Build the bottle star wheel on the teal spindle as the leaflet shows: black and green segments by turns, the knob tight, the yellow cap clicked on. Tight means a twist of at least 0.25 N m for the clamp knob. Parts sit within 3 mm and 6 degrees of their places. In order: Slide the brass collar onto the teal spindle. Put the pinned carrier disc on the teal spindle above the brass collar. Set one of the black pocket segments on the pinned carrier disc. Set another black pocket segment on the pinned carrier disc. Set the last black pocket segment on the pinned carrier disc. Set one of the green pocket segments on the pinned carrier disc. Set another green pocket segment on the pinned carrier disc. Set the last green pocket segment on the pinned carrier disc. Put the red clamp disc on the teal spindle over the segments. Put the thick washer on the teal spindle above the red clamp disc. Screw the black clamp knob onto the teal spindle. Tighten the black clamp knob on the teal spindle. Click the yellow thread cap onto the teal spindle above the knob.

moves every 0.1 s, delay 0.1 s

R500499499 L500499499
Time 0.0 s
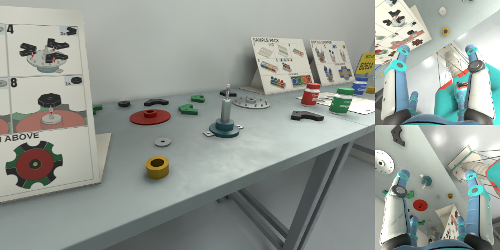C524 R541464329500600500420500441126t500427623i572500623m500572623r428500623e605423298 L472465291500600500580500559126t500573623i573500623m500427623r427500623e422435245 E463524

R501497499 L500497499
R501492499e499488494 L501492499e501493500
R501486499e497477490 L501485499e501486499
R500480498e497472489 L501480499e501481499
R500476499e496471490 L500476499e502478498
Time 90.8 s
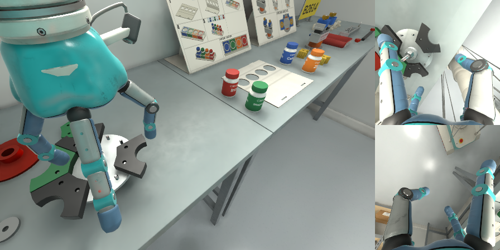C545 R603549265500600500483500598046t500471623i593500611m500529623r404500609e645462216 L480541285500600500596500529090t500551623i594500610m500448623r403500608e412475308 E509544

E638491
E616492
E587494
E553496
hold
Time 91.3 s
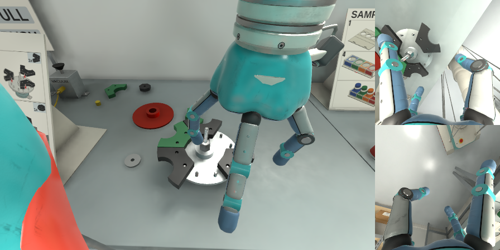C542 R603550193500600500547500588046t500471623i593500611m500529623r404500609e605463129 L517542285500600500593500464090t500551623i594500610m500448623r403500608e478476344 E547542

hold
hold
hold
hold
hold
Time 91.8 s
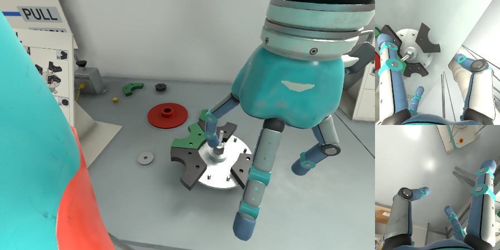C542 R601550187500600500552500586046t500471623i593500611m500529623r404500609e599463123 L521542284500600500591500459090t500551623i594500610m500448623r403500608e485476345 E550542

L499500509t500496500i502500498m500503500
L498501520t500487500m500511500
L496502531m500512500
L495502540500500501500t500491500m500512500
L495502546t500490500m500512500
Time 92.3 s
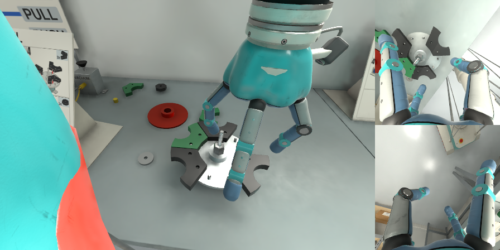C542 R601550187500600500552500586046t500471623i593500611m500529623r404500609e599463123 L520542292500600500591500459072t500541623i594500611m500456623r403500608e478475349 E550542

L496503549t500496499m500505499r501500501
L495503549501499501500t500498500m500503500r501500500
L495503549t500498500m500504499
L496503549t500492498i501500499m500512497r501500501
L496503549t500499500i503500498m500502500r498500498
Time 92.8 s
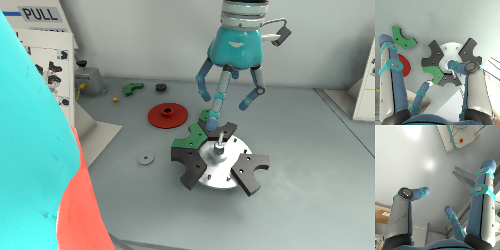C542 R601550187500600500552500586046t500471623i593500611m500529623r404500609e599463123 L518545321498600501592502460053t500533623i594500611m500467623r406500611e460471354 E550542

L495503549t500494499i501500499m500508498r498500498
L495505548500499501500t500502501i503500497m500496501r497500497e487495501
L495512546m500497501
L497520541501500501500r498500498
L496532531
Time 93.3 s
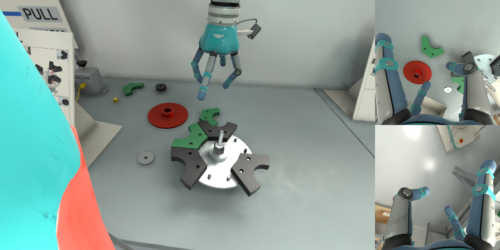C542 R601550187500600500552500586046t500471623i593500611m500529623r404500609e599463123 L516550347497600501592503461048t500531623i596500609m500470622r407500611e450469355 E550542

L498540520
L499543510501500500500r498500498
L499540503
L499531500501499500500r496500496
L499519499
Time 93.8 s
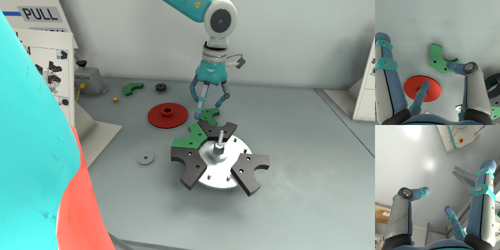C542 R601550187500600500552500586046t500471623i593500611m500529623r404500609e599463123 L515572355496600501592505461049t500532623i596500608m500469623r409500613e454481354 E550542

L500508499501500500500
L500502499
hold
hold
L500505500
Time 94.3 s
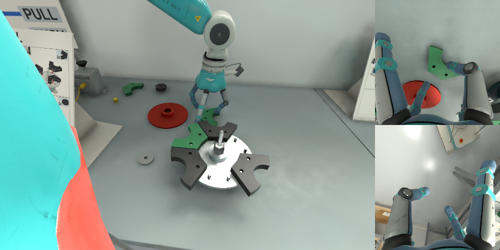C542 R601550187500600500552500586046t500471623i593500611m500529623r404500609e599463123 L515575355496600502592505461049t500532623i596500608m500469623r408500612e455485353 E550542

L501511500
L501513499
L501512499
hold
L500501500
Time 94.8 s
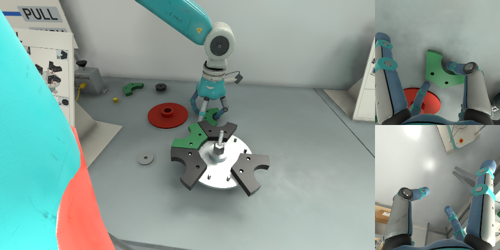C542 R601550187500600500552500586046t500471623i593500611m500529623r404500609e599463123 L516582355495600502592505461049t500532623i596500608m500469623r408500612e457488352 E550542

hold
Lt500493500m500508500
Lt500498500m500503500
Lt500492498i497500503m500512496r497500498
Lt500485494i495500504m500522490r499500500
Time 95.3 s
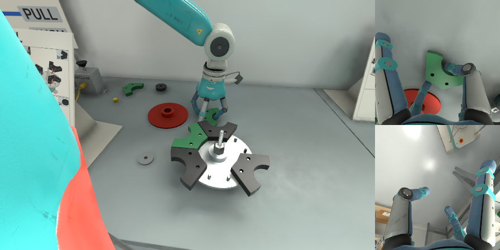C542 R601550187500600500552500586046t500471623i593500611m500529623r404500609e599463123 L516582355496600502592505461041t500528623i596500608m500473623r408500612e457489352 E550542

Lt500480491i495500504m500527486r503500502
Li495500504m500522489r506500504
Lt500483492i495500504m500522489r505500504
Li495500504r502500502
Li494500504r501500500
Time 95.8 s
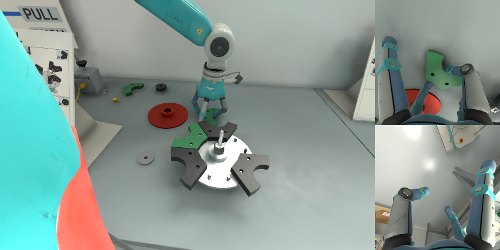C542 R601550187500600500552500586046t500471623i593500611m500529623r404500609e599463123 L516582355496600502592505461030t500523621i589500614m500479621r415500617e457489352 E550542

Li494500504m500523488
Li494500504r502500501
L499493499i495500503r505500503
L500482500
L499469497500502500500
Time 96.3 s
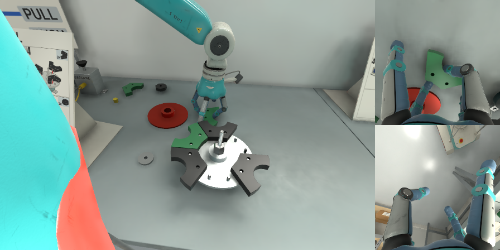C542 R601550187500600500552500586046t500471623i593500611m500529623r404500609e599463123 L516581355496600502592505461030t500523621i582500619m500479621r417500618e457488352 E550542

L496458492500504500500
L491454483499509500500i499500501
L487457473499514500500e484472504
L484462467499517500500e483472503
L483464465499519500500i502500499r501500500
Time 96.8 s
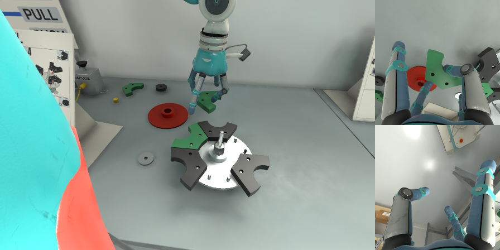C542 R601550187500600500552500586046t500471623i593500611m500529623r404500609e600463123 L512559346496600503584504446030t500523621i580500621m500479621r420500620e450475355 E550542

L484466464499519500500i503500498
L487467464500519500500i504500497r501500500
L491471462500519500500i503500498r503500501
L495474460499519500500
L500479459499518500500
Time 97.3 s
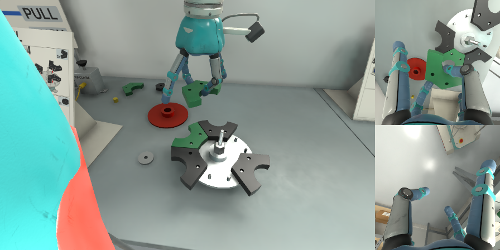C542 R601549187500600500552500586046t500471623i593500611m500529623r404500609e599463123 L505541326498600504559504420030t500523621i581500620m500479621r423500621e444464355 E550542

L506484458500518500500
L512489457500519500500
L517494456500519500500
L517502459500519501500e550510492
L515511465500519500500e545512488
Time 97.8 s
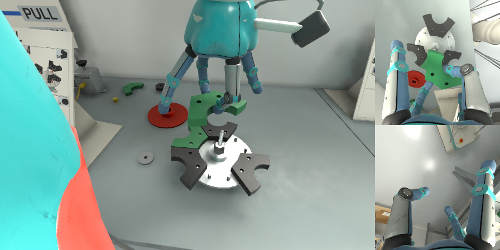C542 R601549187500600500552500586046t500471623i593500611m500529623r404500609e599463123 L510536303499600504527504404030t500523621i583500619m500479621r424500622e461465354 E550542

L512520473500519500500
L508529481500519500500
L504536488500518500500
L501541494500517500500
L500538498500515500500
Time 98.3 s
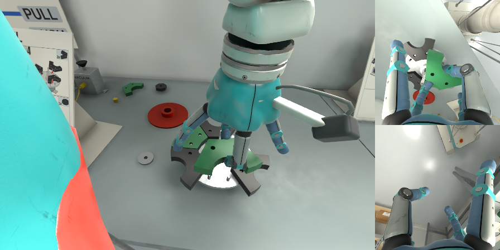C542 R601549187500600500552500586046t500471623i593500611m500529623r404500609e599463123 L515551292500600505492505400030t500523621i583500619m500479621r424500622e478475349 E550542

L499528499500511499500
L499515499500506499500
L499505500
L500500500500501500500
hold
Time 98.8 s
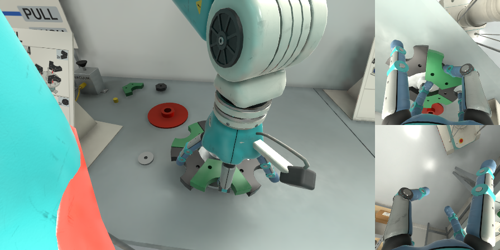C542 R601549187500600500552500586046t500471623i593500611m500529623r404500609e599463123 L515562292501600505478505403030t500523621i583500619m500479621r424500622e479484347 E550542

hold
L500503500500499500500
L501507500500498500500
L501508500
L500506499
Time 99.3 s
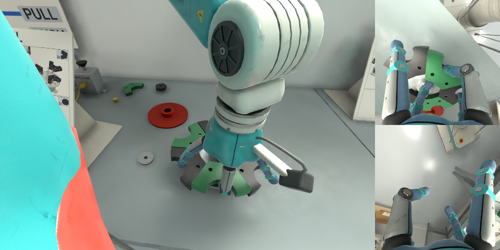C542 R601549187500600500552500586046t500471623i593500611m500529623r404500609e599463123 L516565292501600505479505402030t500523621i583500619m500479621r424500622e479485347 E550542

L499505499
L499506500
hold
hold
hold
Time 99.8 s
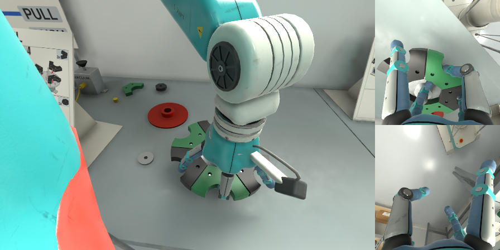C542 R601549187500600500552500586046t500471623i593500611m500529623r404500609e599463123 L516568292501600505479505402030t500523621i583500619m500479621r424500622e479487346 E550542

Lt500491497i501500499m500512495
Lt500499500i501500500m500501500
Lt500501500m500499500
Lt500502500i501500499m500498500
hold
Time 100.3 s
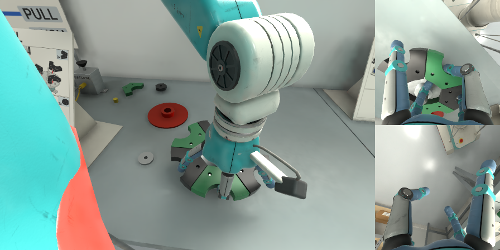C542 R601549187500600500552500586046t500471623i593500611m500529623r404500609e599463123 L516568292501600505479505402034t500525622i583500619m500477621r424500622e479487346 E550542

Li499500501m500499500
Li498500501
L500499499i498500501
Li501500500
Li501500500m500499500r499500499
L500493500
L499483500i504500498m500498500r495500498
L499471500t500504501i508500494m500494501r488500494
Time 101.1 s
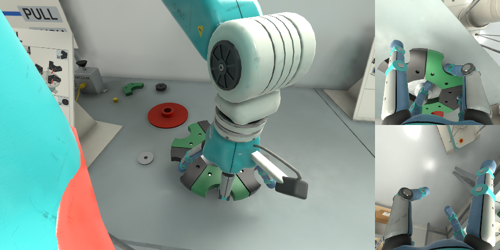C542 R601549187500600500552500586046t500471623i593500611m500529623r404500609e599463123 L516567291501600505479505402037t500526622i583500619m500476621r424500621e479487346 E550542

L499458501t500505501i507500495r488500493e500470506
L497450504500498500500i507500495m500495501r489500493e496463507
L495447507500497500500i508500494m500497501r490500493
L491449513500496500500t500501500m500498501
L486453520500494500500t500501500i504500496r496500496
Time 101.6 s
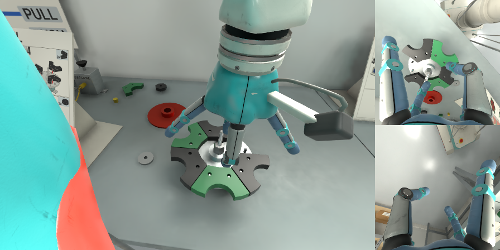C542 R601549187500600500552500586046t500471623i593500611m500529623r404500609e599463123 L514544293502600505481505402047t500531623i592500612m500470623r409500613e477471350 E550542

L480462528500492500500r498500498
L475474536500490501500i503500497
L472487541499488501500
L470499543499487500500i503500497
L470508543500488500500i503500497e442493496
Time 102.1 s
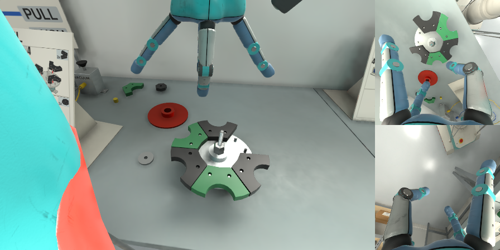C542 R601549187500600500552500586046t500471623i593500611m500529623r404500609e599463123 L503527310501600505498505400049t500531623i593500611m500469623r404500609e451456355 E550542

L471514542501488501500e453495493
L472518541500488501500
L472521541500488500500
L472522540501488500500
L473521540501488500500
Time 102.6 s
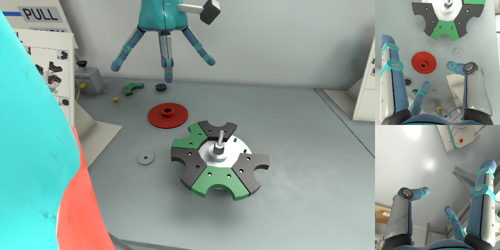C542 R601550187500600500552500586046t500471623i593500611m500529623r404500609e599463123 L488536333499600504521504402049t500531623i593500611m500469623r404500609e424455351 E550542

L473521540500489500500
L472522540500489500500
L472522540501488500500
L473522540501488500500
L473522539500488500500
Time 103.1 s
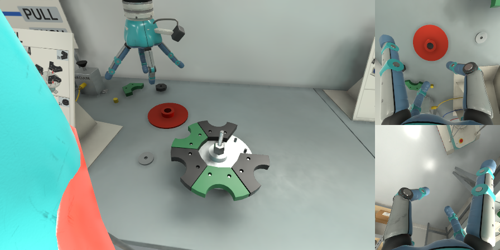C542 R601550187500600500552500586046t500471623i593500611m500529623r404500609e600463123 L473549356498600504542504409049t500531623i593500611m500469623r404500609e414456347 E550542

L473521539500489500500
L473521540501489500500e504507503
L473522540501488500500
L473521540501488500500
L472522539501489500500
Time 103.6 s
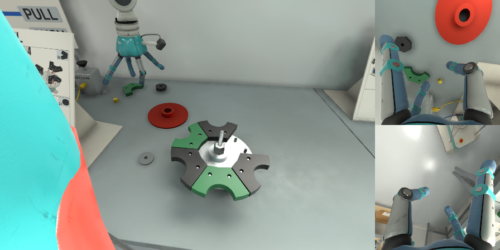C542 R601550187500600500552500586046t500471623i593500611m500529623r404500609e599463123 L459562378497600503561504421049t500531623i593500611m500469623r404500609e414460348 E550542

L474521538501489500500
L475520537500489500500
L479516532500491500500
L485511523501494500500
L491506513501496500500
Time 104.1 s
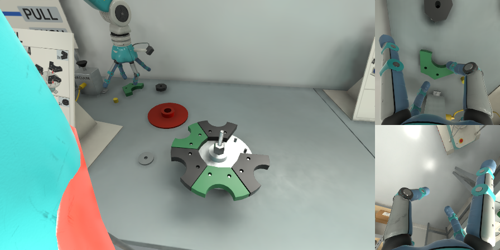C542 R601550187500600500552500586046t500471623i593500611m500529623r404500609e599463123 L445573398497600502576504435049t500531623i593500611m500469623r404500609e419471350 E550542

hold
L498499500
hold
hold
hold
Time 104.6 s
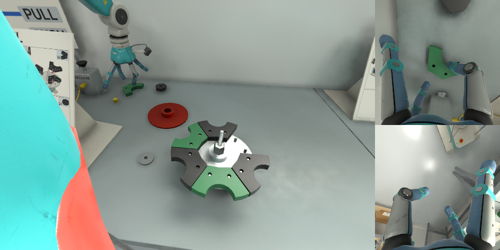C542 R601550187500600500552500586046t500471623i593500611m500529623r404500609e599463123 L443575402497600503578504438049t500531623i593500611m500469623r404500609e421474351 E550542

L501506500
L502513500
L502515499
L501512500
L500507499
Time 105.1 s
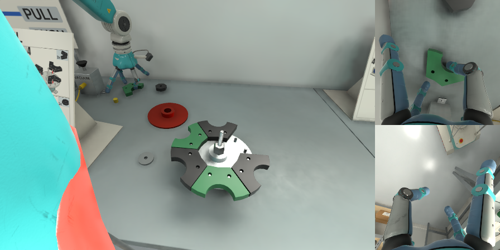C542 R601550187500600500552500586046t500471623i593500611m500529623r404500609e599463123 L443581402497600503578504438049t500531623i593500611m500469623r404500609e422478351 E550542

hold
hold
L500499500t500496500m500504500
Lt500489500m500511500
Lt500495499i503500498m500508498
Lt500488496i501500500m500519493r504500504
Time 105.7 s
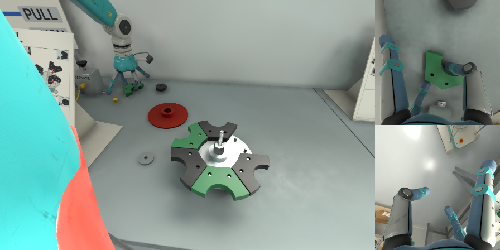C542 R601550187500600500552500586046t500471623i593500611m500529623r404500609e599463123 L443582402497600503578505438042t500527623i593500611m500472623r404500609e423480351 E550542

Lt500482491i498500502m500527485r505500504
Lt500480491i494500505m500526486r505500504
Li493500505r505500504
Li494500504r505500504
Li496500503r506500504
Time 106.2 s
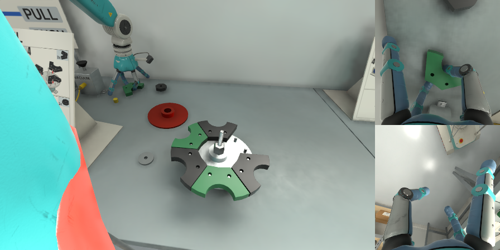C542 R601550187500600500552500586046t500471623i593500611m500529623r404500609e599463123 L444582402497600503578505438030t500522622i589500614m500479621r410500613e423480351 E550542

Li495500503r506500504
hold
L500497500i497500502m500525487r505500503
L500488500i497500502
L502479498
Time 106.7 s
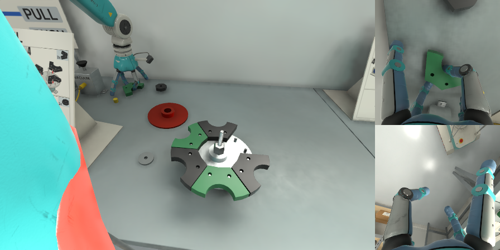C542 R601550187500600500552500586046t500471623i593500611m500529623r404500609e599463123 L444582402497600503578505438030t500522622i582500619m500479622r417500618e423480351 E550542

L512474491500496500500i499500500r503500501
L525473483500493500500
L535476477500491500500
Re500501500 L541481474500489500500i498500501r503500501e507483502
L542483473500488499500i496500502e510486503
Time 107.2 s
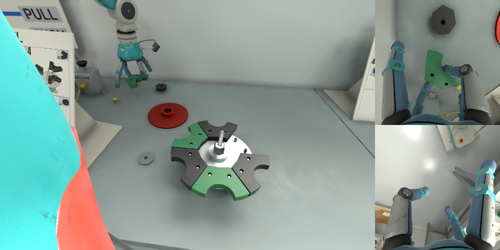C542 R601550187500600500552500586046t500471623i593500611m500529623r404500609e600463123 L453570395496600503583505445030t500522622i581500619m500478622r422500620e421469351 E550542

L543483473500488499500
L542483472499488500500
L542484471499488499500
L541486469500488499500i498500501
L540488467500488500500
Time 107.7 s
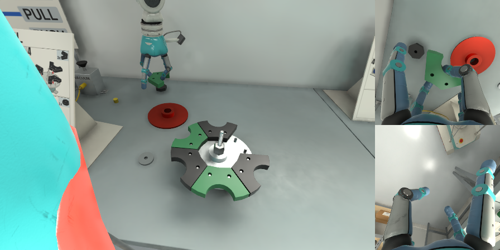C542 R601550187500600500552500586046t500471623i593500611m500529623r404500609e599463123 L477561380497600502594504465030t500522622i577500621m500478622r424500621e427464353 E550542

L539490465499488500500
L538493463499488499500e523499504
L536495461500488499500
L534497460500488500500
L532499458499488500500
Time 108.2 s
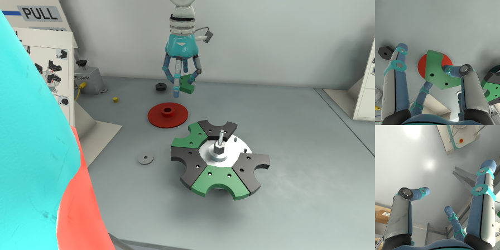C542 R601549187500600500552500586046t500471623i593500611m500529623r404500609e599463123 L498556360497600501599503487030t500522622i576500622m500478622r424500621e439463355 E550542

L531501457499488499500
L530503456500488499500
L528504455500488500500
L527505455500488500500
L526506455500488500500e539513493
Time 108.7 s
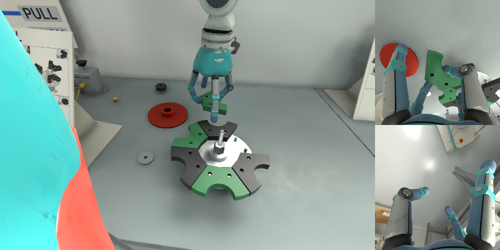C542 R601549187500600500552500586046t500471623i593500611m500529623r404500609e599463123 L515558337497600499600503509030t500522622i576500622m500478622r424500621e455469355 E550542

L525507456500489500500e539511491
L523506460500490499500e533514490
L517504469499492499500e525511491
L510502480499495500500e515508494
L505500491500497500500
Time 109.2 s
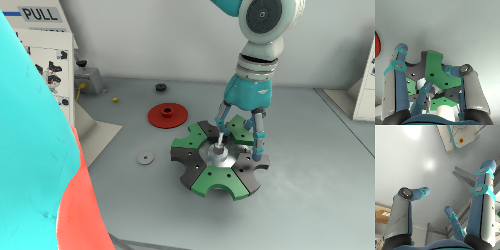C542 R601550187500600500552500586046t500471623i593500611m500529623r404500609e599463123 L527562315498600498596503528030t500522622i576500622m500478622r424500621e474476351 E550542

L501499497
hold
hold
L499503500
L499507500
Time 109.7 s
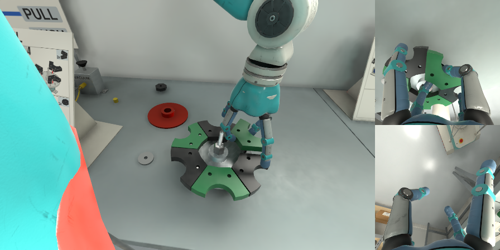C542 R601550187500600500552500586046t500471623i593500611m500529623r404500609e599463123 L529563313498600498595503530030t500522622i576500622m500478622r424500621e476477350 E550542

L499508500
L499506499
L499505499
L499505500
L499503500
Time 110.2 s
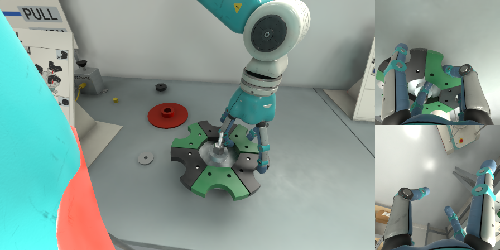C542 R601550187500600500552500586046t500471623i593500611m500529623r404500609e599463123 L528567313498600498595503530030t500522622i576500622m500479622r424500621e476480349 E550542

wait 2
Lt500486493m500519491
Lt500495498m500507498
Lt500501500m500499500
Lt500502500m500498500
Lt500503500m500497500
Lt500503500m500497500
hold
Lt500502500i508500495m500497500r492500496
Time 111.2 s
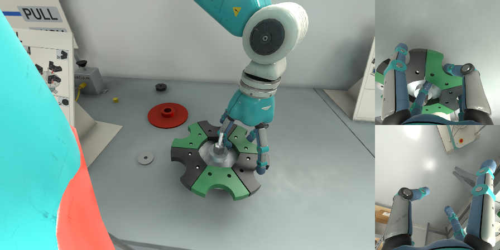C542 R601550187500600500552500586046t500471623i593500611m500529623r404500609e599463123 L528568313498600498595503530038t500526622i576500622m500475622r424500621e476480349 E550542

Lt500502500i512500493m500497500r489500494
Lt500502501i512500493m500497501r485500491
L500497499i510500493r488500492
L500488499i508500494m500497501
L498478501
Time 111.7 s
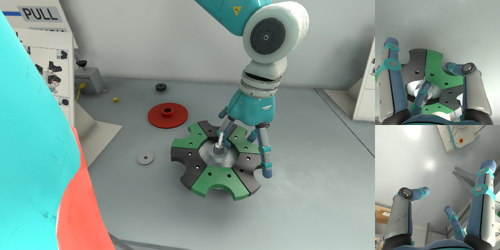C542 R601550187500600500552500586046t500471623i593500611m500529623r404500609e599463123 L528567312498600498595503530044t500529623i589500614m500472623r409500612e476480349 E550542

L490469509i504500497m500499500r498500498
L482464518i503500498r498500498
L476465524i503500498r498500498
L474469525r498500498
L478477520e470480505
